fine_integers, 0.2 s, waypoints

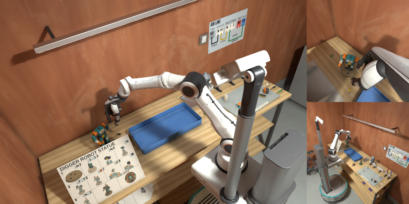R 687 382 257, -25 31 -92, 95 25 -17, 24, tips 21 35 177, 22 98 178, 9 62 105, -14 58 94, -30 55 84. Base. Camera -339 650 1251, 66 -37 -65, -58 -81 -12
68660,38173,25711,-17070,-21472,-1195,2355,2131,3498,17680,2166,9779,17842,899,6187,10527,-1366,5753,9383,-3015,5548,8421,0,0,0

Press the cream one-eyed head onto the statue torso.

65763,31497,26011,-17597,-21007,-1430,2353,2168,3552,17726,2148,9737,17833,890,6206,10559,-1376,5756,9394,-3070,5576,8401,-3,-1,1
